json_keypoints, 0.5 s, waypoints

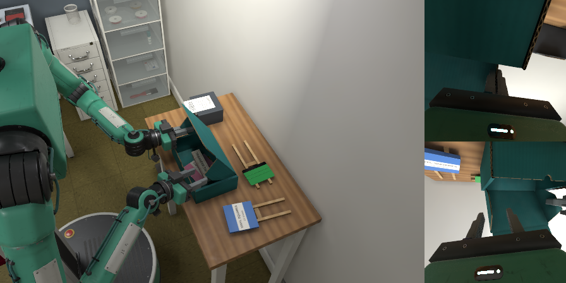R 477 -135 153, 88 32 -34, -39 91 -14, 48. L 526 94 127, 99 9 -9, -9 100 -2, 2. Base. Camera 293 -730 1065, 24 60 -76, 94 -35 1
{"right": {"points": [371.2, -173.6, 193.1, 490.5, -165.9, 157.3, 464.2, -103.8, 148.0]}, "left": {"points": [407.5, 83.7, 138.4, 525.5, 105.3, 127.1, 527.5, 83.4, 127.5]}, "base": [0.0, 0.0, 0.000]}

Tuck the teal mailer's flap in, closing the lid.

{"right": {"points": [422.5, -209.6, 255.0, 529.5, -182.0, 197.3, 486.2, -132.2, 180.8]}, "left": {"points": [408.2, 82.9, 137.4, 526.2, 104.2, 126.2, 528.1, 83.9, 126.4]}, "base": [0.0, -0.1, 0.000]}
